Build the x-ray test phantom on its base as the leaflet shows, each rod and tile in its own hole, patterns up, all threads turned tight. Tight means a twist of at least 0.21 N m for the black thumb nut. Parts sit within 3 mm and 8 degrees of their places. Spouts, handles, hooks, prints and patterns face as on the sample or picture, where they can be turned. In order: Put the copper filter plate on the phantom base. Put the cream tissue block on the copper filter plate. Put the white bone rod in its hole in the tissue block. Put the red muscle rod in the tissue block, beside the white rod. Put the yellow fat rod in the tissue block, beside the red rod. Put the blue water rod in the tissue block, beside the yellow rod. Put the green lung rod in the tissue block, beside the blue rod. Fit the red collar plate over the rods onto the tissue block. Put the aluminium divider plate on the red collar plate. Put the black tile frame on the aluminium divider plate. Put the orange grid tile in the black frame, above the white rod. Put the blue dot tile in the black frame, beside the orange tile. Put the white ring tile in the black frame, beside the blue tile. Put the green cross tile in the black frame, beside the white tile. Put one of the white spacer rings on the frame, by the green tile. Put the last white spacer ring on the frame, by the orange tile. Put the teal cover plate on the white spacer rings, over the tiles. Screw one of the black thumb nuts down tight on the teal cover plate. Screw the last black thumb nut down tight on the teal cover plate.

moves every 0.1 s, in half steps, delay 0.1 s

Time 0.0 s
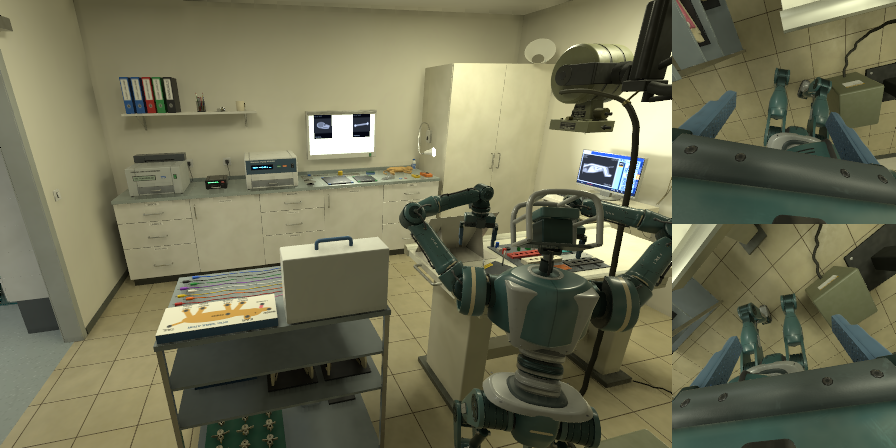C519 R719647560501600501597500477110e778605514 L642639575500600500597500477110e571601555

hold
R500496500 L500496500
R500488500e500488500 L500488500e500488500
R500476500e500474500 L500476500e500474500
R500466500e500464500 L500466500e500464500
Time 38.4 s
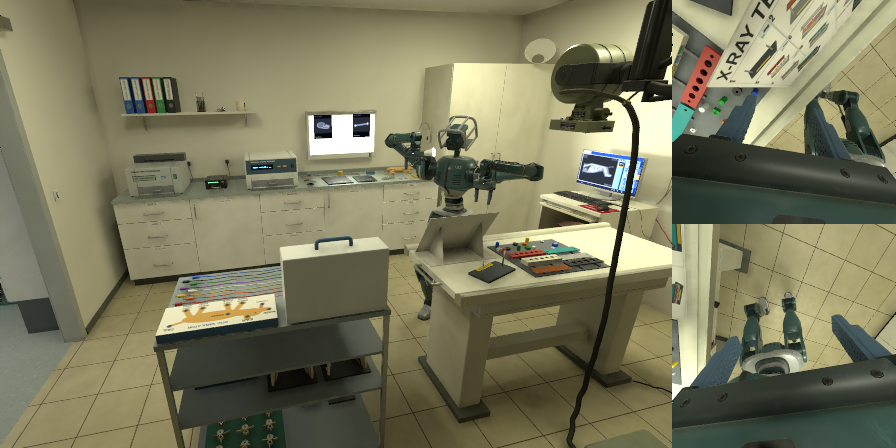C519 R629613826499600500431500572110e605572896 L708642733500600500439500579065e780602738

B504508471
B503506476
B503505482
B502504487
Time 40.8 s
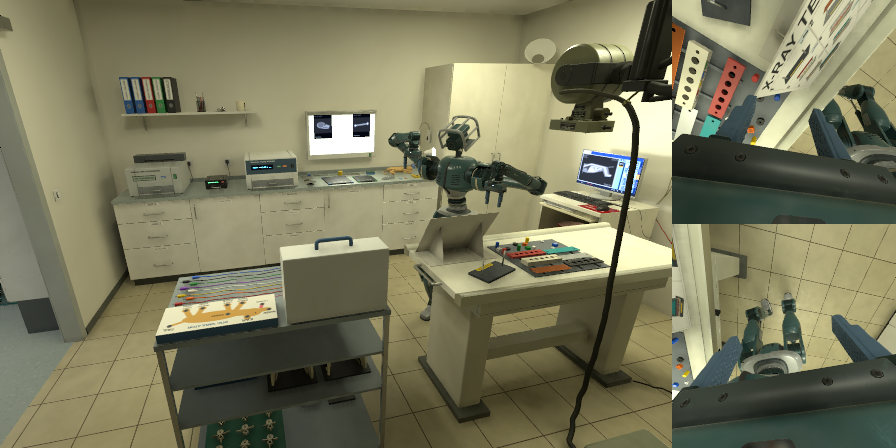C519 R628613830499600500438500579110e610572902 L723643722500600501448499585065e789621737

L518500495e515500510
L541506484e530504525
L578514468500502500500e552512549
L599524456500504500500e560508563
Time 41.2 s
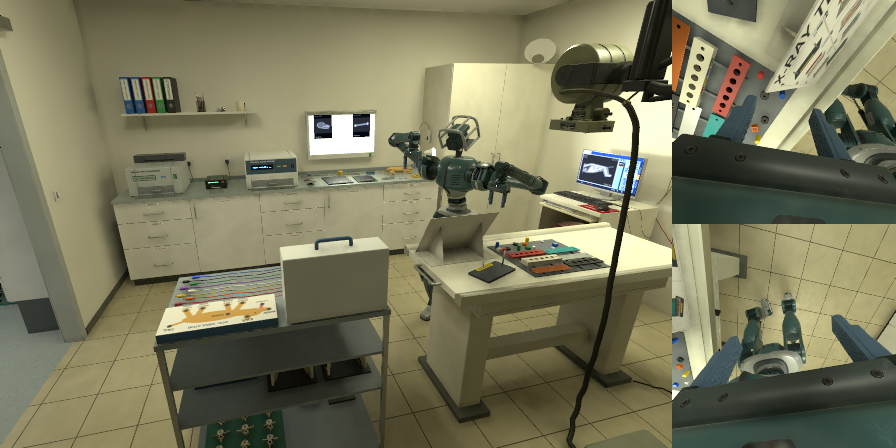C519 R628613830499600500438500579110e610571902 L730644719499600501448499585065e796623744

L600532449500506500500e556488565
Re498500501 L593540444499508498500e545468560
L587548438499510498500e531462547
L578556434499510498500
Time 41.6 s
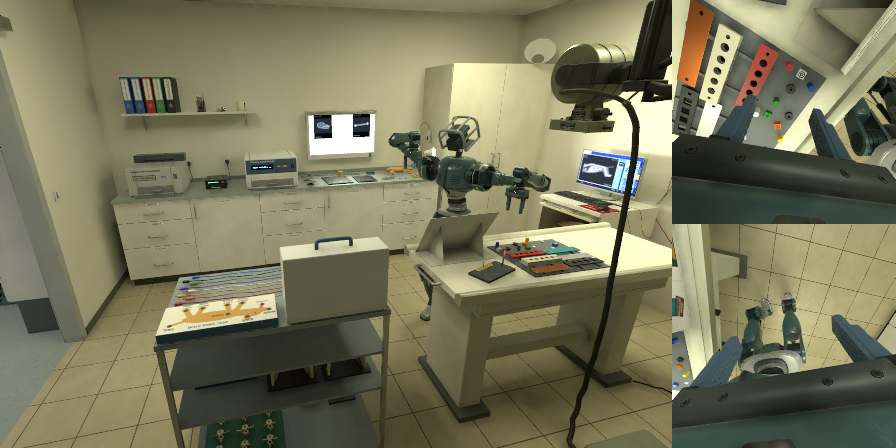C519 R628613830499600500438500579110e610572902 L751652708500600501452499588065e806617757

L570564432500512500500
L561572429498512501500
L553576427497512499500
L549578427499514498500
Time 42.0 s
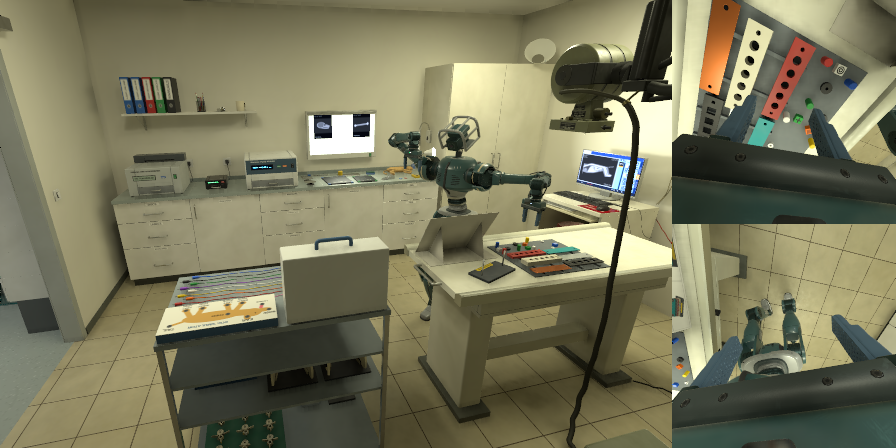C519 R628613830499600500438500579110e610572902 L767666693500600501460499592065e806616756

L548580425500514500500
L548580425498514501500
L546580426498514501500
L543578428500514500500
